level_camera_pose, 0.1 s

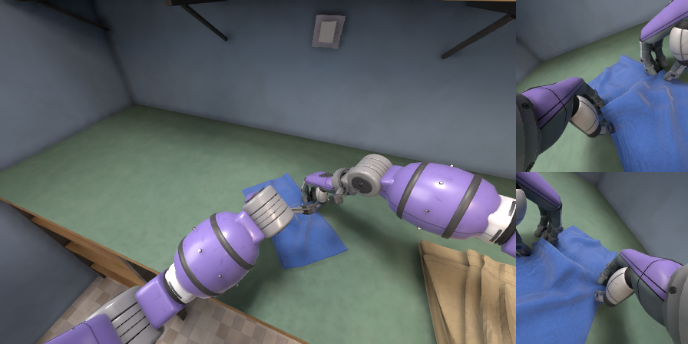R 158 481 395, -6 100 -1, -49 -2 87, 16, tips 16 35 123, 21 62 125, 4 69 125, -13 61 122. L 21 480 332, 10 99 4, 28 1 -96, 26, tips 16 -26 124, 21 -67 126, 4 -67 126, -13 -68 121. Base. Head 5 42. Camera 496, 0 67 74, 100 0 0
R540620349494600499451498587016t500500500i500500500m500500500r500500500 L505620333510599504528501404026t500500500i500500500m500500500r500500500 B500500500 E500500

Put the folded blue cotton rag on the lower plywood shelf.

R540620349494600499451498587019t500496501m500499500
